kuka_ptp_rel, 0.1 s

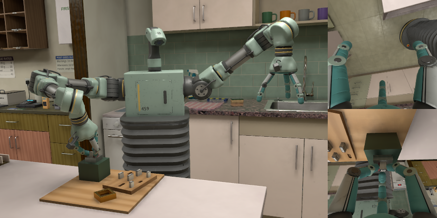R joints 104 36 -110 87 -92 117 -36, 441 -204 115, -49 10 -87, -65 -70 29, 15, tips 0 -17 146, 16 9 146, -10 5 143. L joints -11 127 11 90 -87 107 -117, 396 494 290, 0 0 -100, 0 -100 0, 142, tips 0 82 147, 71 -41 147, -71 -41 147. Torso joints 337. Camera 1620 144 463, -98 -7 -16, -6 100 -3

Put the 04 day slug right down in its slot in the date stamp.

R: PTP_REL {A1 -0.13, A2 0.06, A3 0.02, A4 0.11, A5 -0.02, A6 -0.17, A7 0.13}
R: GRIP(0.5)
